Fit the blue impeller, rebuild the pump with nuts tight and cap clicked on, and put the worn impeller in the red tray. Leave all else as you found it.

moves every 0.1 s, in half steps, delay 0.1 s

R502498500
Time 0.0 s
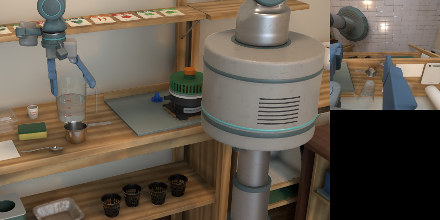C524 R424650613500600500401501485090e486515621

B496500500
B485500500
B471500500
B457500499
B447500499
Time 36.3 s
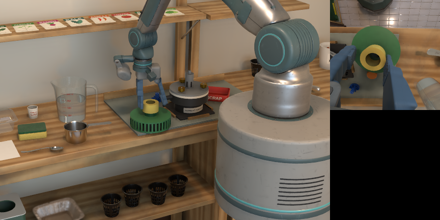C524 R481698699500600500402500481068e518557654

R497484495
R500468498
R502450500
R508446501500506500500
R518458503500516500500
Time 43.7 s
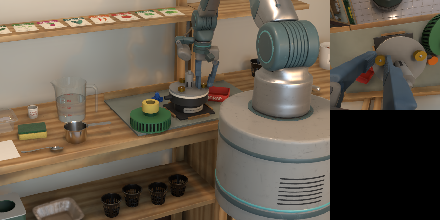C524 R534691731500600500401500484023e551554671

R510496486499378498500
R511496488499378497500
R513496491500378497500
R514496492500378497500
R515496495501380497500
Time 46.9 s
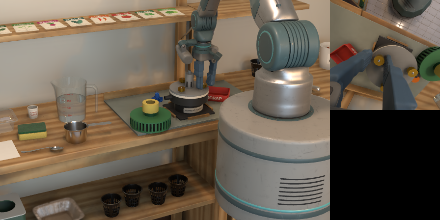C524 R534691730500600500415500447033e551553670

R497496520500622500500
R502498514500622500500
R507496511500620500500
R511496509500620500500
R512496512500622500500
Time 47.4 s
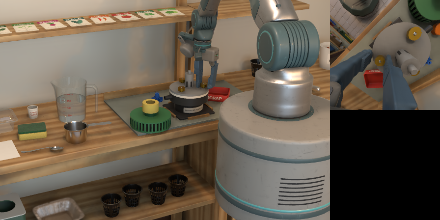C524 R534691734499600500420499560033e552555672

R513498507499622499500
R515498503500622500500
R518498498500622500500
R517498494500620500496
R511496493500590500500
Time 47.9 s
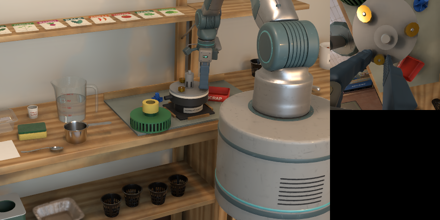C524 R538691735500600500519500598033e554556673

R505496494500542500486
R500496496500510500500
hold
hold
hold
R497496499500468500500
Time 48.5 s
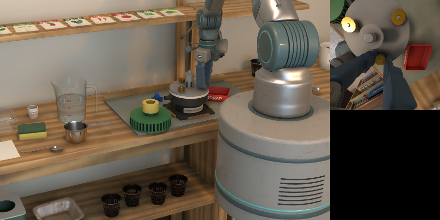C524 R539691734500600500547500588023e554555672

R493496499500422500500
R488496498500390500500
R489496496500380500500
R488496492500378500500
R490496490500380500500
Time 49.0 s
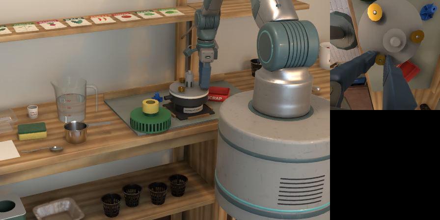C524 R537691735500600500491500600023e553556672

R492496488500380500500
R494496485500380500500
R497496484500378500500
R500496482500378500500
R504496482499380498500
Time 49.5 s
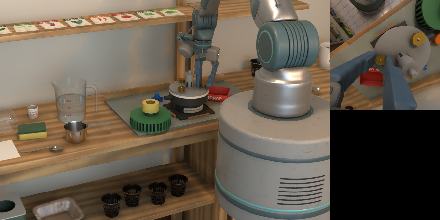C524 R534691733500600500403500525023e552555671

R505496482500380498500
R509496483500380498500
R511496485501380498500
R514496488501378498500
R516496491500380497500
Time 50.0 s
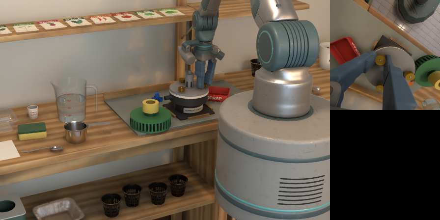C524 R535691730500600501434500425023e552553670

R517496493501380497500
R518496497501380498500
R514496499500410498500
R508496499500458498500
hold
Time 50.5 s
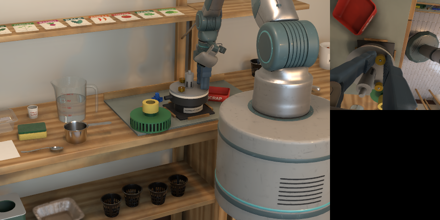C524 R538691729499600500530500405023e553552670

hold
R505496498503500499510
hold
R503496499500502500500
hold
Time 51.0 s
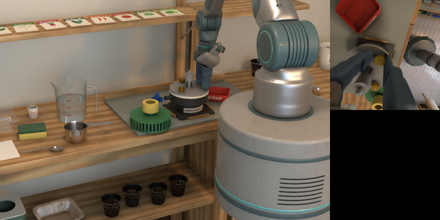C524 R538690729500600501535500406033e553552670

R499498497500512500500
R496498494500554500500
R491498490500596500500
R487498495500618500500
R486496500500620500500
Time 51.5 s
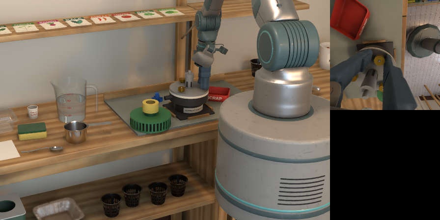C524 R537691728500600500498500400033e553552670

R489498505500620502500
R491498509501622502500
R493498511500622500500
R494496511500620500500
R496496513502620501500
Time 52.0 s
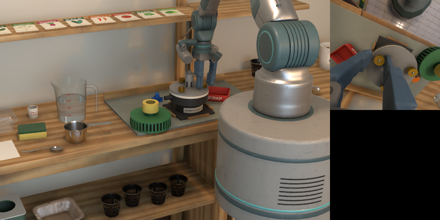C524 R534691730501600500410500457033e551553670

R498498516500622502500
R506500514500622502500
R511498512500620500500
R510496511500620500500
R512498509497622500500
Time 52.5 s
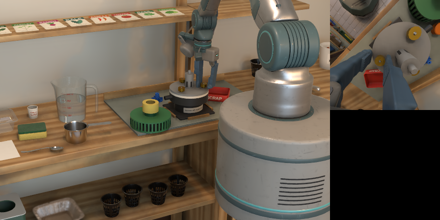C524 R534691734499600501420499561033e552555672

R515496504498622499500
R518496500500622500500
R518496496500620500500
R516498495500610500496
R509498494500568500500
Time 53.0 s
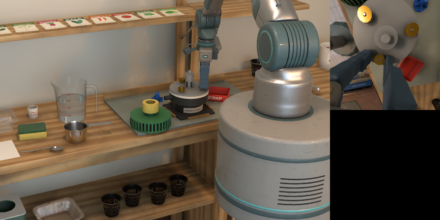C524 R538691735500600500519500598033e554556672

R501496493500524500487
hold
hold
hold
R500496500500488500495
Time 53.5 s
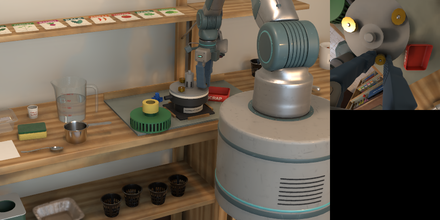C524 R539691734500600500547500588023e554555672

R496496500500446500500
R491496500500404500500
R489496498500382500500
R487496496500380500500
R489496491500380500500
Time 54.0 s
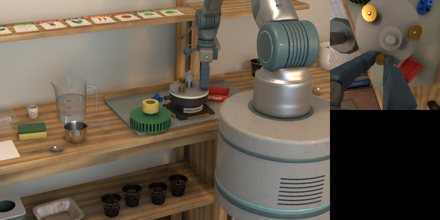C524 R537691735500600500502500600023e553555672

R489496488500380500500
R492496486500378500500
R495496485500378500500
R498496482500380500500
R502496482500380500500
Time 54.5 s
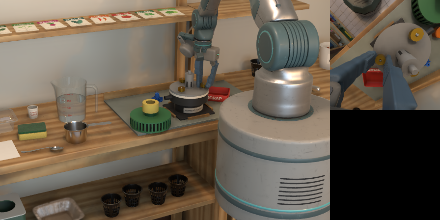C524 R534691733500600500407500536023e552555671

R505496481500380498500
R507496483500380498500
R511496485499380498500
R514496487499378497500
R515496489500378497500
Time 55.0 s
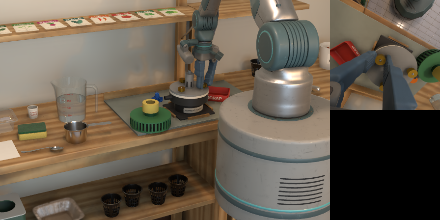C524 R535691730499600500426500433023e552553670

R516496491502380499500
R517496495501380497500
R516494497502390498500
R512496499500434498500
R507496498500476498500
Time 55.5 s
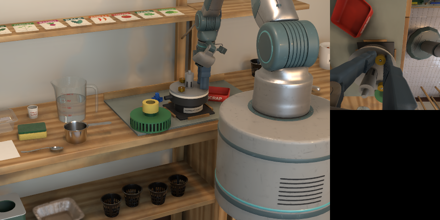C524 R537691729500600500524500403023e553552670

hold
R505496498
R505496498500502500510
hold
hold
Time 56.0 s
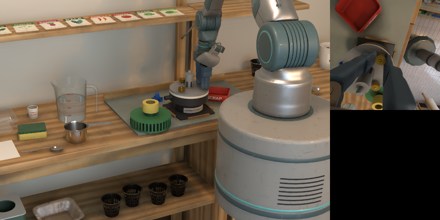C524 R538691729500600500535500406026e553552670

hold
R499498497502512501500
R494498493500554500500
R490496492500596500500
R487496495500618500500
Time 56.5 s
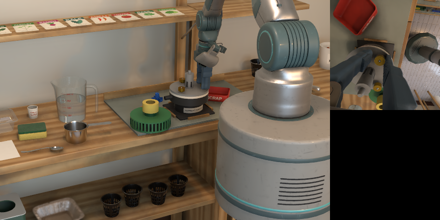C524 R538690728500600500519500402033e553552670

R488498500500622500500
R489498505500622500500
R489498510501620502500
R492496509501620502500
R496498512499620502500
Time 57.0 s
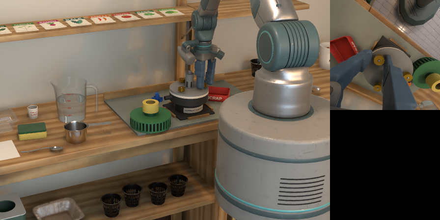C524 R534690729500600500422500438033e551553670

R498498513499622502500
R501498513500622500500
R506496512500620500500
R508496510500620500500
R511498510500620500500
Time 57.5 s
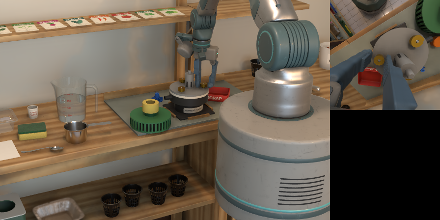C524 R534690733500600499409501542033e551555671

R514498509500620500500
R516498506502622501500
R515498501502622501500
R516496496500620500500
R514496494500608500496
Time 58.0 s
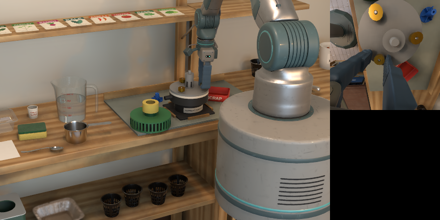C524 R537690735499600500497500600033e554556672

R509496494500566500500
R502498495500524500487
R500498496
hold
hold
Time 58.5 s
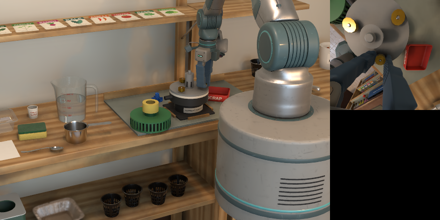C524 R539690734500600500547500588023e554555672

R499498498500488500495
R496498500500446500500
R491496500500404500500
R489496498500382500500
R489496495500380500500
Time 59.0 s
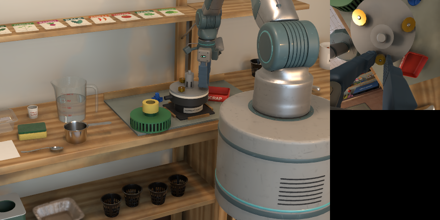C524 R538690734500600500512500599023e554555672

R489496491500380500500
R491496489500378500500
R492496486500378500500
R495496485500380500500
R499496484500380500500
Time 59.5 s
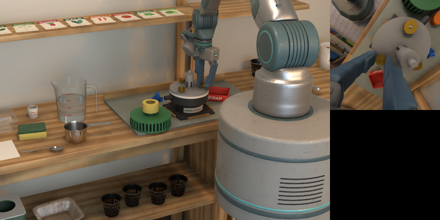C524 R535690733500600500417500555023e552555671

R502496482500380500500
R504496483500380498500
R507496483500380498500
R511496485501380498500
R512496486499380497500
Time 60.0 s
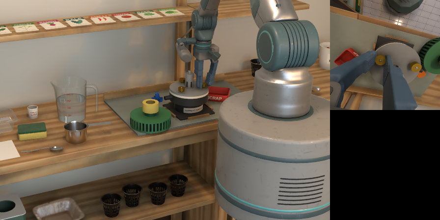C524 R534690730500600501413500451023e552553670

R515496489500380497500
R516496491500380497500
R517496495501380497500
R516496497500390498500
R512496499500432498500
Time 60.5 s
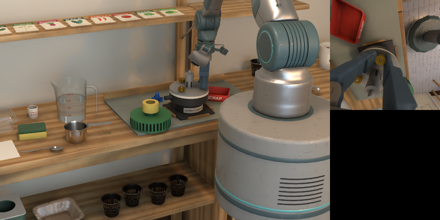C524 R537690729499600500505500400023e553552670

hold
hold
R503498499500500500500
hold
hold
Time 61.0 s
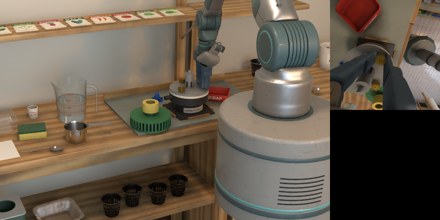C524 R538690729500600500535500406023e553552670

hold
hold
R501498498500500500500
hold
hold
hold
R503498499500500500510
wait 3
R499496497502516501500
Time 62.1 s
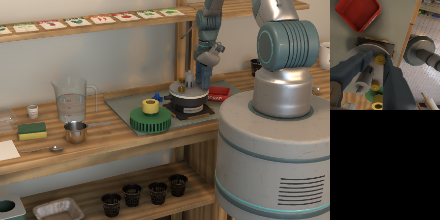C524 R538690729500600499535499406033e553552670

R496496494502556501500
R492496491500592500500
R489496494500612500500
R488498500500618500500
R489498504500620500500
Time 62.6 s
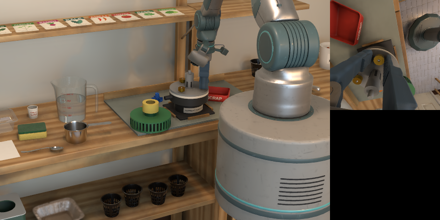C524 R536690728500600500479500402033e552552670

R490498507498622501500
R492496509500622503500
R495498512502620501500
R497498514500620500500
R501498513500620500500
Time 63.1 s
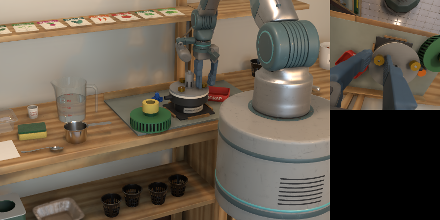C524 R534690731500600500403500475033e551553670

R506498512500622500500
R508496511500622500500
R511496510501620502500
R513496511501620502500
R514498505500620500500
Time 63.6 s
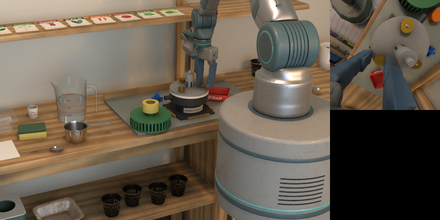C524 R535690734500600499434500576033e552555672

R515498501500620500500
R517498499500620500500
R516496495500612500496
R509496492500572500500
R502498493500528500485
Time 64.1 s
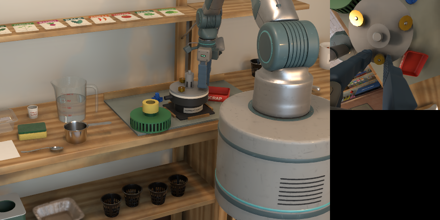C524 R538690735500600500536500593033e554555672

hold
hold
hold
R499498498500492500500
R496498500500450500500
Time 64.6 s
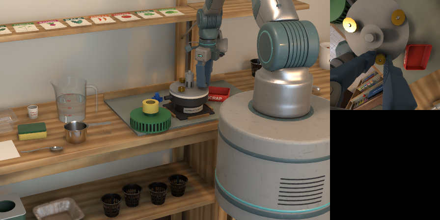C524 R539690734500600500547500588023e554555672

R491498500500406500500
R489498498500384500500
R489498493500380500500
R489498491500380500500
R491498489500380500500
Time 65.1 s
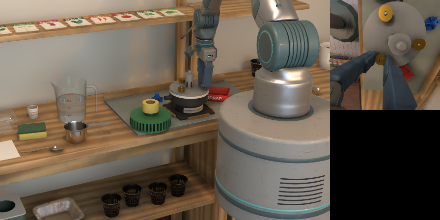C524 R536690734500600500461500592023e553555672

R492498486500378500500
R495498485500378500500
R497498482500380500500
R501498482500380500500
R503498481498380498500
